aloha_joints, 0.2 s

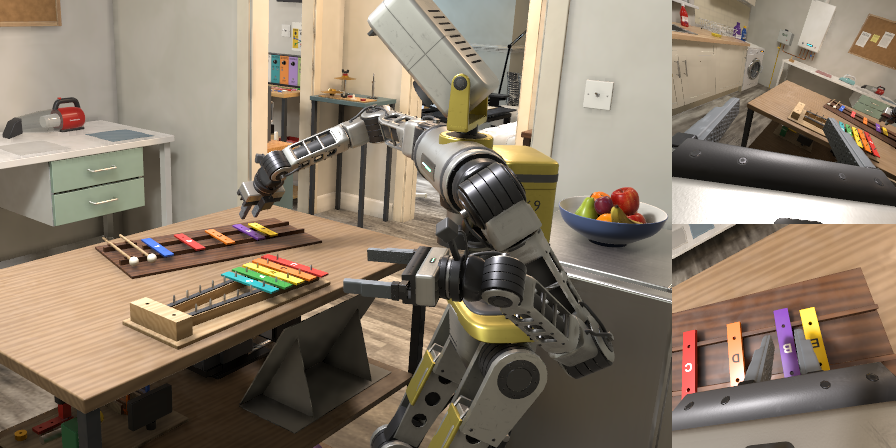R joints 93 78 -113 95 -135 66 93, 460 -570 915, 33 -56 -76, -86 -51 1, 28. L joints -34 12 70 144 -69 66 -39, 277 340 1091, 91 -42 -7, -41 -91 8, 110. Torso joints 424. Base. Camera 440 1417 1492, -10 -95 -29, -99 10 4
[-0.602, 0.203, 1.214, 2.507, -1.196, 1.145, -0.685, 1.00, 1.624, 1.370, -1.975, 1.656, -2.354, 1.153, 1.623, 0.25, 0.424, 0.000, 0.000, 0.000]

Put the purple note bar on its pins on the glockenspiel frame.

[-0.602, 0.203, 1.214, 2.508, -1.196, 1.145, -0.685, 1.00, 1.622, 1.367, -1.975, 1.657, -2.357, 1.154, 1.628, 0.25, 0.424, 0.000, 0.000, 0.000]
